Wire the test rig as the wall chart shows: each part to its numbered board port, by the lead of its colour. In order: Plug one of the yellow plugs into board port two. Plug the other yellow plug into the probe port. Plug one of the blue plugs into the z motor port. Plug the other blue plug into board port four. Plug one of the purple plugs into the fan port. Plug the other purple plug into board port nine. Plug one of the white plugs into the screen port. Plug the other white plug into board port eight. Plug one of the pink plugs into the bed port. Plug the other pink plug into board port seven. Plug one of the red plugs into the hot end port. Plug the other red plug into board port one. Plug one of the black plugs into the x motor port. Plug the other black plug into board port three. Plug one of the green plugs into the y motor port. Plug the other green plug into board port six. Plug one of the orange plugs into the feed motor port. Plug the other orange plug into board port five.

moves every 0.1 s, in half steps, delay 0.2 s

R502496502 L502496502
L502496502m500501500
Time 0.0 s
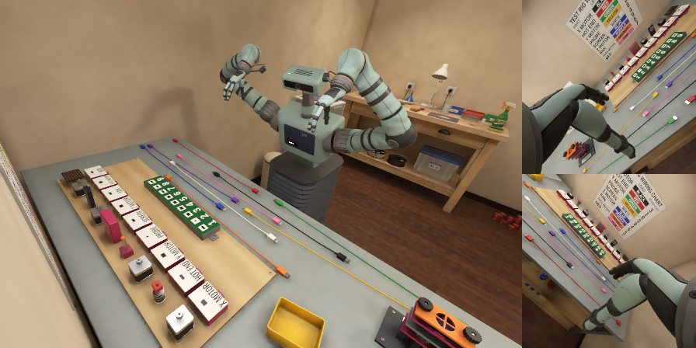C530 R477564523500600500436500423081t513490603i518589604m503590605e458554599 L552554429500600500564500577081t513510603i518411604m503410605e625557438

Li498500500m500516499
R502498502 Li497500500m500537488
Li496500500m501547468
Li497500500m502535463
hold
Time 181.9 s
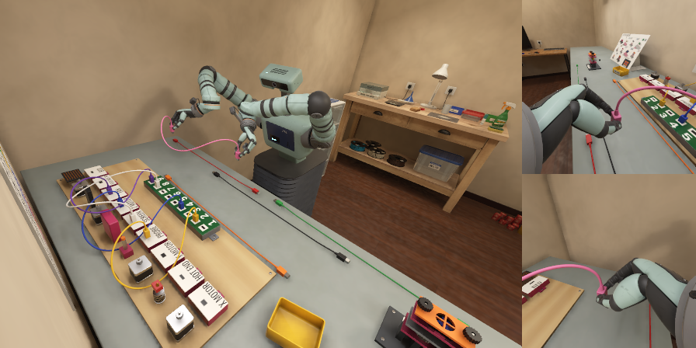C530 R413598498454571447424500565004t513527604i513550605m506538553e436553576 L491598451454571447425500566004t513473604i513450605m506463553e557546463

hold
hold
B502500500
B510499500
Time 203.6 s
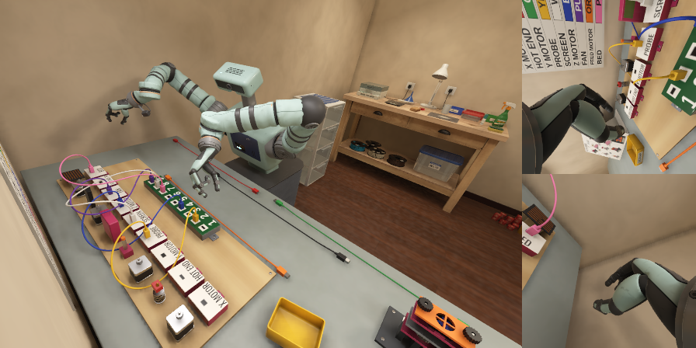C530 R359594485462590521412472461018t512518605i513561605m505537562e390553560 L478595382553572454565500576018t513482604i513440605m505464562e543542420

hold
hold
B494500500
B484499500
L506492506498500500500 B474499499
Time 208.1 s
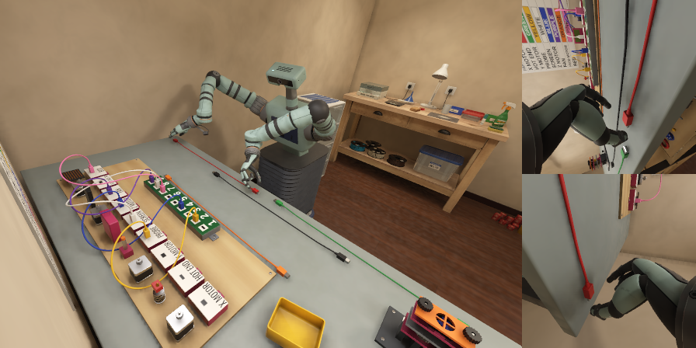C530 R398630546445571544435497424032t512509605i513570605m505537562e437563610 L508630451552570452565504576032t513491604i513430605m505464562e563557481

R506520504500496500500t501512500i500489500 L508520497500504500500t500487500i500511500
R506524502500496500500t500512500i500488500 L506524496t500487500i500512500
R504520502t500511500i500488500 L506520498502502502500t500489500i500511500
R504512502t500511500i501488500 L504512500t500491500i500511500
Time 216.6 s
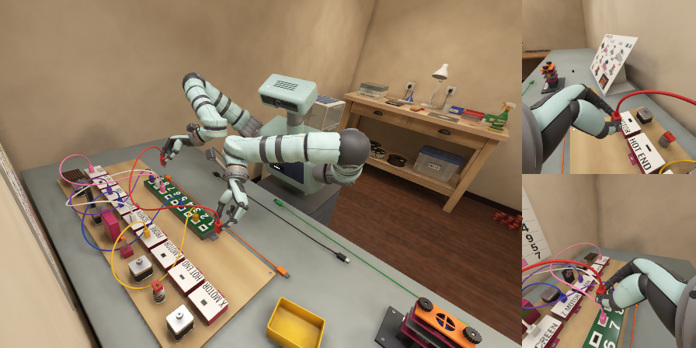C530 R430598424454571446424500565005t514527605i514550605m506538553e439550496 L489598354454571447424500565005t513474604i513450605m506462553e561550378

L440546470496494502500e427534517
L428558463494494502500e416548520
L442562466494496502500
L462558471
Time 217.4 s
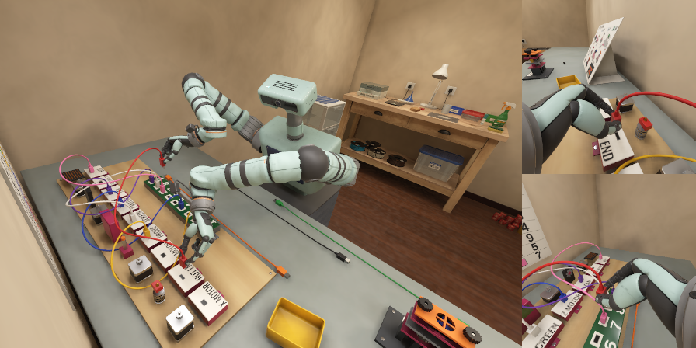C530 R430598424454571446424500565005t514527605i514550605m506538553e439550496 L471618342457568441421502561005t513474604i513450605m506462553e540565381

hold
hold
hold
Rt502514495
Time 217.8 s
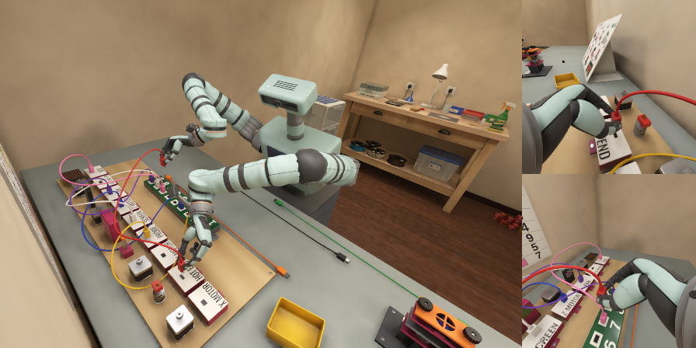C530 R430598424454571446424500565004t512527604i514550605m506538553e439550496 L470619342456568441421502561005t513474604i513450605m506462553e540566381

L504498500
L502504500
L502510500502500500500
L502514500
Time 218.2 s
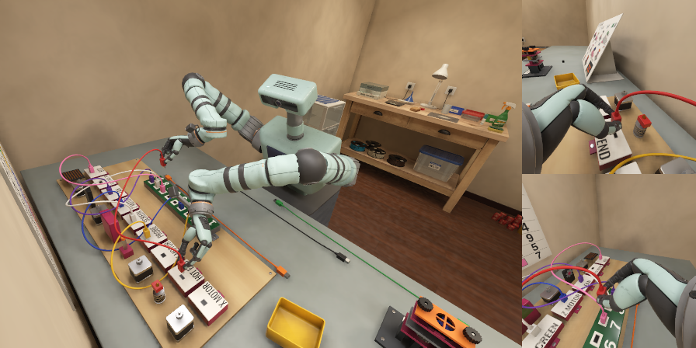C530 R430598424454571446424500565004t512527604i514550605m506538553e439550496 L470619342456568441421502561005t513474604i513450605m506462553e540566381

L502514500
Rt503514496 L502510500
L502508500502502500500
L502508500
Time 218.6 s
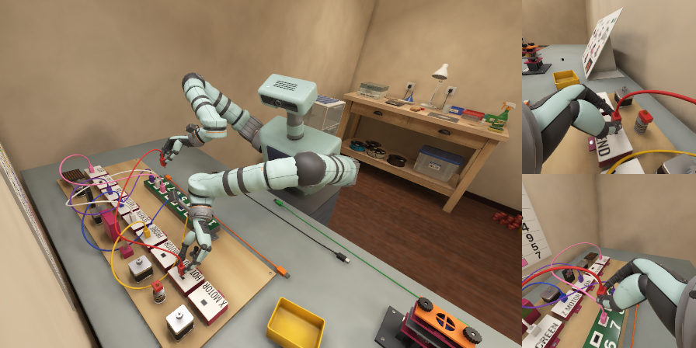C530 R430598424454571446424500565004t512527604i514550605m506538553e439550496 L470623341456569442421502561005t513474604i513450605m506462553e539568381

L504506500500502500500
L502506500
hold
L502504500
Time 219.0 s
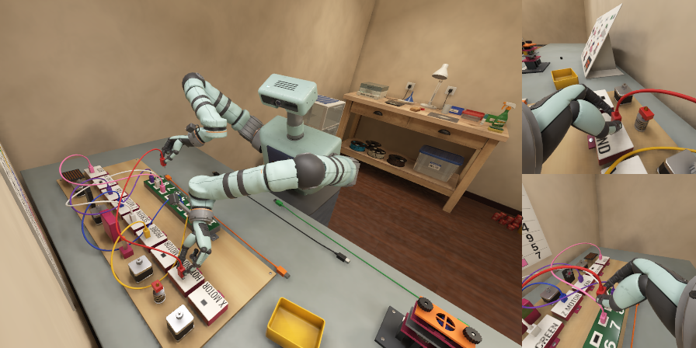C530 R431598424454571446424500565005t513527604i514550605m506538553e439550496 L470624341455569443422501562005t514474604i513450605m506462553e539569380

hold
hold
hold
L500498498513500491500t501479492i504520491
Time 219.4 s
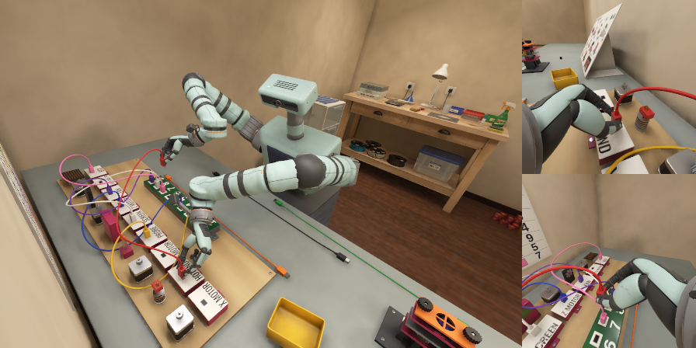C530 R430598424454571446424500565005t513527604i514550605m506538553e439550496 L470625341455569443422501562005t514474604i513450605m506462553e539569380

L500496498525500480500t502470486i506528484
L500496498528502476500t502470485
L500496498528502476500t502469485i506530483
L500498498530500476500
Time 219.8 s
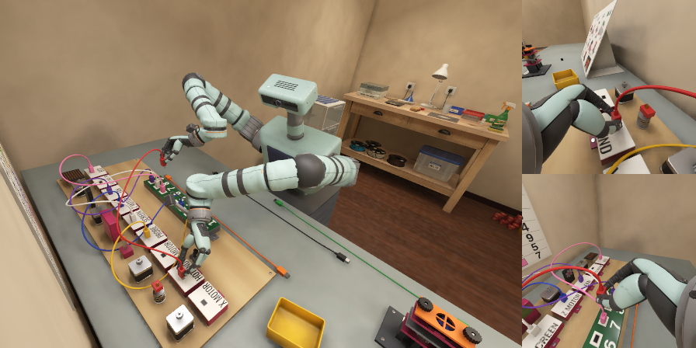C530 R430598424454571446424500565005t513527604i514550605m506538553e439550496 L470624341462579452422501563004t514473604i513451605m506462553e538569381

L500502500528500478500
L500510500517500485500
L502520500
L502524500
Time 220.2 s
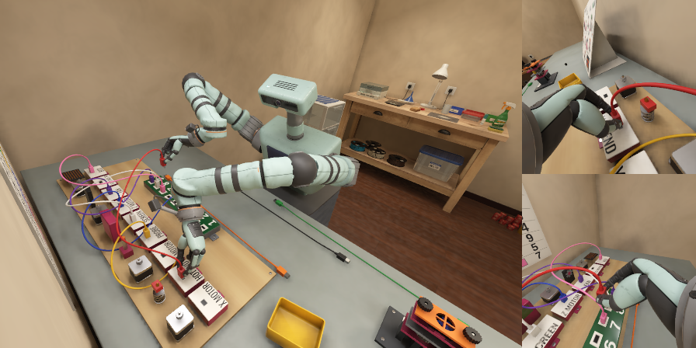C530 R430598424454571446424500565005t513527604i514550605m506538553e439550496 L470624341476592469422501563003t515472604i514451605m506462553e533571384

L502526498
L502522498
L500514498
L502504500
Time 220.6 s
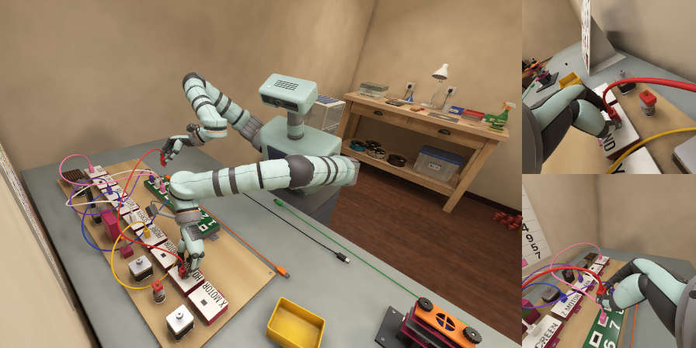C530 R431598424454571446424500565005t513527604i514550605m506538553e439550496 L470628341477592469422502563003t514472604i514451605m506462553e533573384

L504496500
hold
hold
hold
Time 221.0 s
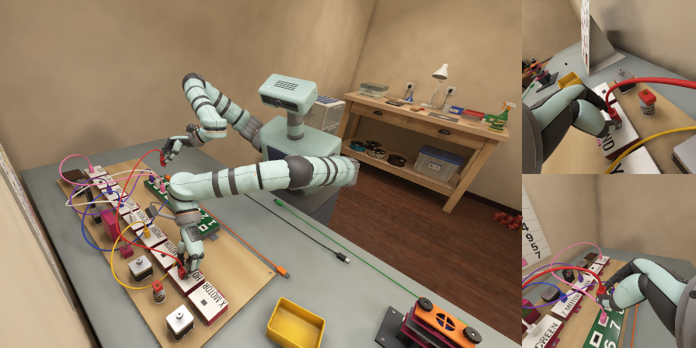C530 R430598424454571446424500565005t513527604i514550605m506538553e439550496 L470628341477593470422502563004t513473604i514451605m506462553e533573384

hold
L504496502t503472487i505527485m500500499
Lt502479492i504521491
L504492502t501484494i502516493
L504490502t500487496i502513495
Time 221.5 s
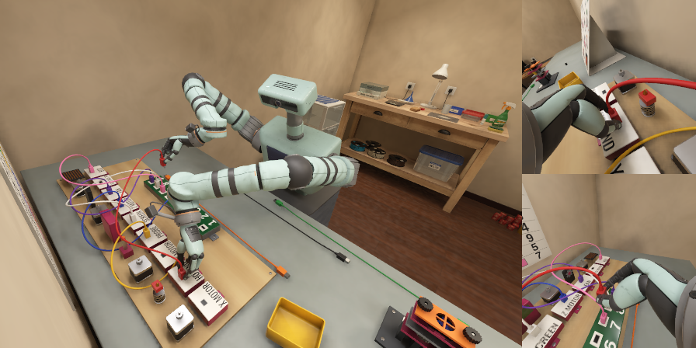C530 R430598424454571446424500565005t513527604i514550605m506538553e439550496 L470628341478593470422502563004t513473604i513451605m506462553e533573384

L504488502t501489497i502511497
L504486502t501491497i502509497
Lt501492498i501508498
Lt501493498i501507498
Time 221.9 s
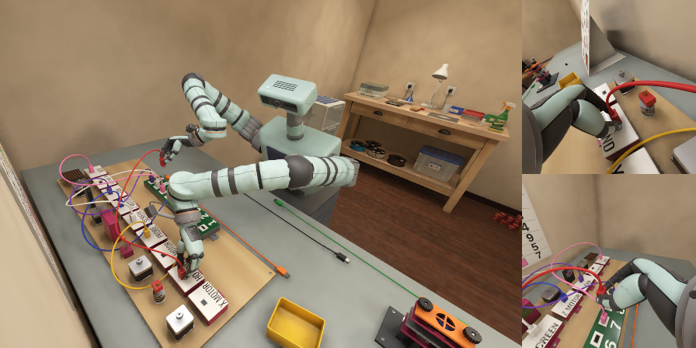C530 R430598424454571446424500565005t513527604i514550605m506538553e439550496 L470627341478593470422502563005t512474604i513450606m506462552e533572384

Lt501494498i501506498
Lm500500501
Lt501496499i501505499
Lt500498500i500502500
Lt500501500i499500500m500500499
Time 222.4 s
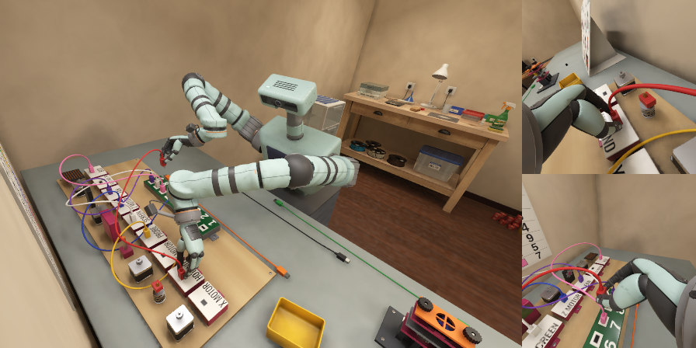C530 R430598424454571446424500565005t513527604i514550605m506538553e439550496 L470626341477593470422502563006t512474604i513449606m506462553e533572385

Lt500501500i500499500m500500499
L504496502t500502500i500498500
Lt500502500i500497500
Lt500505500i499493499m500500502
Lt501506500i500492499m500500503
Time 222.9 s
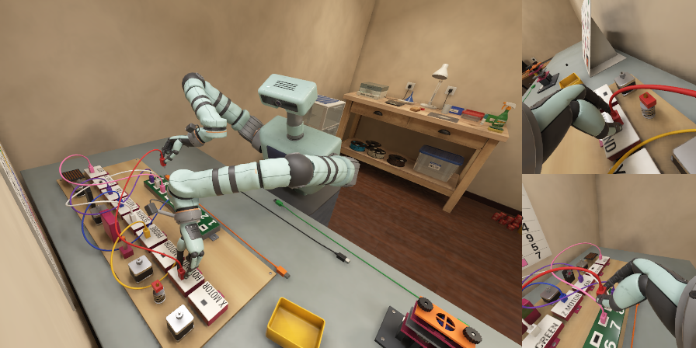C530 R430598424454571446424500565005t513527604i514550605m506538553e439550496 L470626341477593470422502563009t512477604i513447606m506462552e533572385

Lt501504500m500502505
Li500497500m500502506
Lm500501506
L506494502m500499505
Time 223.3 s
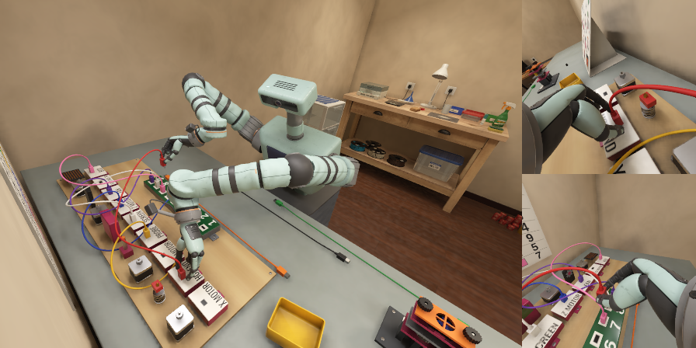C530 R430598424454571446424500565005t513527604i514550605m506538553e439550496 L470626341477593470422502563017t513481604i513439605m506464557e533572385

L508490507
R506496498 L515478517
R515498493 L524466526
R536504476 L539458523500506496500
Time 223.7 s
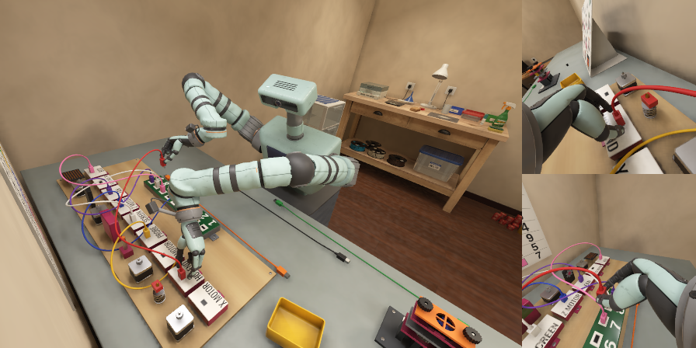C530 R431598424454571446424500565005t513527604i514550605m506538553e439550496 L471624343477593470422502563018t513482604i513439605m506463562e535569384

R559512456500502502500e533488426 L553456514501514490500
R578516441 L573458495499524480500
R591518432498502502500 L588460476500534472500
R593520432e567502400 L594462466500538466500e584462474
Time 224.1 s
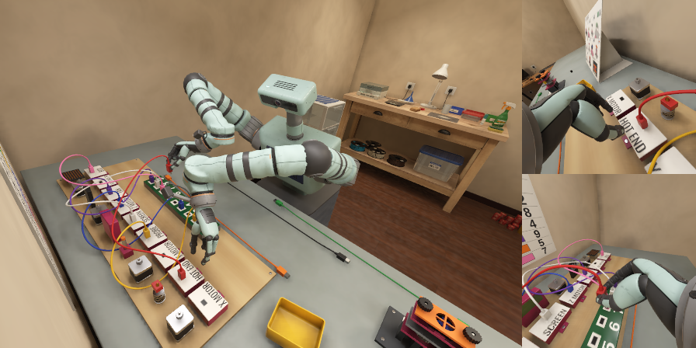C530 R442601415453570447425499566005t513527604i514550605m506538553e446547482 L482615346482594471430508571018t513482604i513439605m506463562e546558381

R591520432498502500500 L599462464498540464500i500501500
R591518432498502500500 L598462466498542466500
R586520436498502500500 L596464466498540466500
R574524439 L594464466498540466500e597488488
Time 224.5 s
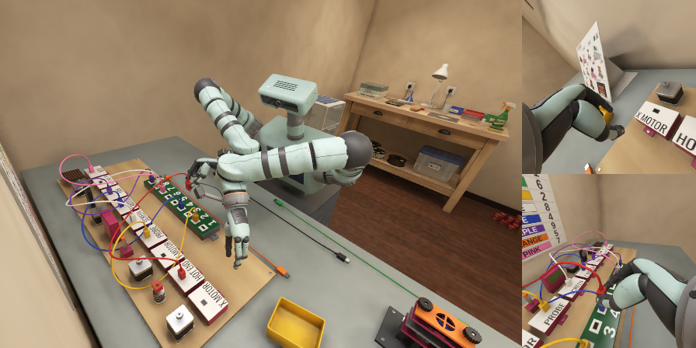C530 R462606400451569447427500568005t513527604i514550605m506538553e463549461 L504607338497597474460523589018t513482604i513440605m506463562e568548377

R558530446498500500500 L594464468498540466500e606510481
R527536460 L594464468498540464500e612528477
R498538474e514532475 L592464468498540464500e609540481
R489530487 L586466474498538468500e601546489
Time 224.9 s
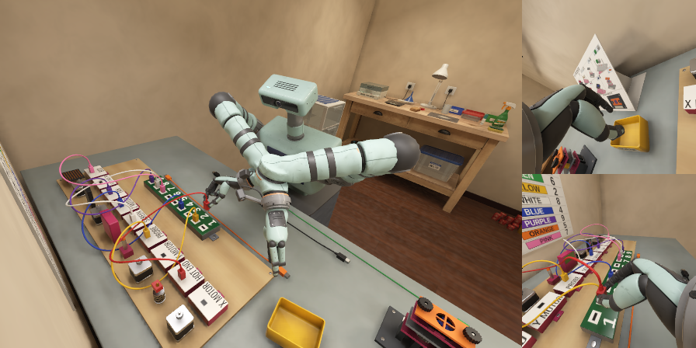C530 R475613388450569448427500569005t513527604i514550605m506538553e475556449 L526600331514595472496529596018t513482604i513440605m506463562e593549374

R492516497 L576470477498532472500e584544496
R496504502 L549478485497522482500
R498500502500500500500 L522490495499510490500
L506494500
